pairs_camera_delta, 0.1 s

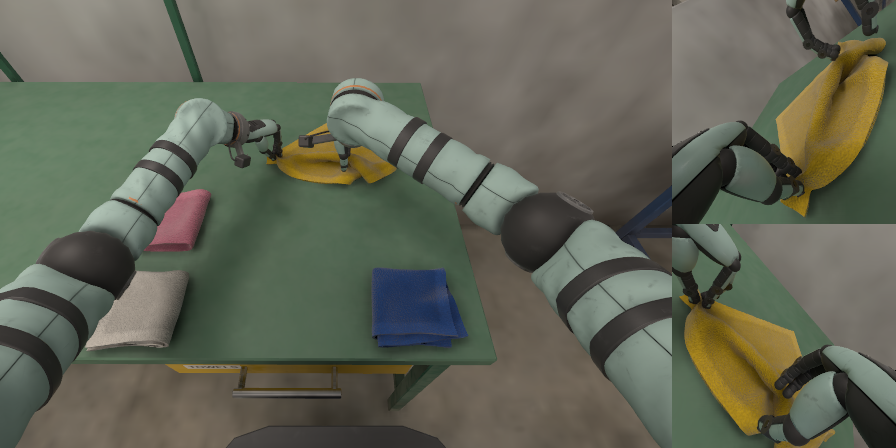R 16 -133 669, 0 59 80, 0 -80 59, 30, tips 13 18 104, 18 61 105, 3 61 105. L -134 -158 730, 14 44 89, -62 74 -27, 0, tips 12 -30 106, 19 -43 106, 3 -41 106. Base. Head 0 45. Camera 1342, 0 -60 -80

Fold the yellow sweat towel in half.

R: position x=-1 y=+2 z=+4 grip=+1 thumb thumb_x=+0 thumb_y=+0 thumb_z=+0 index index_x=+0 index_y=+0 index_z=+0 middle middle_x=+0 middle_y=+0 middle_z=+0 | L: position x=+0 y=+0 z=+0 thumb thumb_x=+4 thumb_y=-34 thumb_z=-17 index index_x=-5 index_y=+23 index_z=-12 middle middle_x=+1 middle_y=+12 middle_z=-7 | base forward=+0 left=+0 turn_left=+0.0 | head pan=+0.0 tilt=+0.2
